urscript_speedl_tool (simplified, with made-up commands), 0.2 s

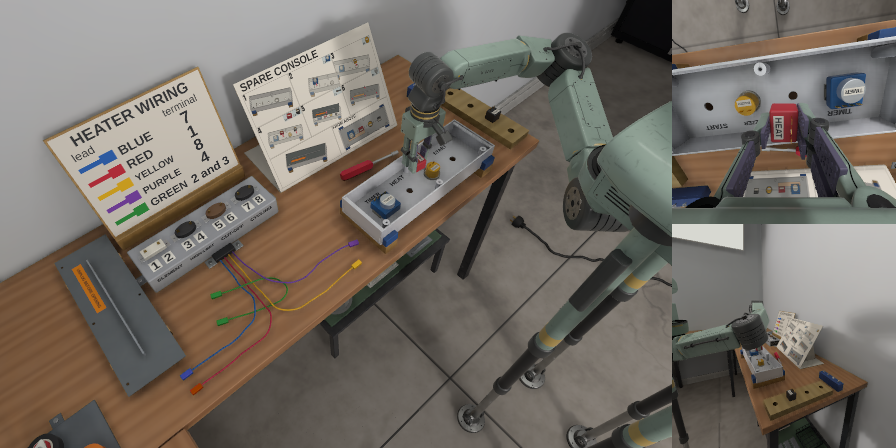R 181 829 795, 0 100 0, -84 0 -55, 31. Base. Camera 960, -2 81 59, 100 2 0

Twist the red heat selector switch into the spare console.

speedl(in_tool([0.038, 0.062, 0.148, 0.00, 0.00, -0.50]), a=5)
rq_move(210)
set_base([0.000, 0.000, 0.00])
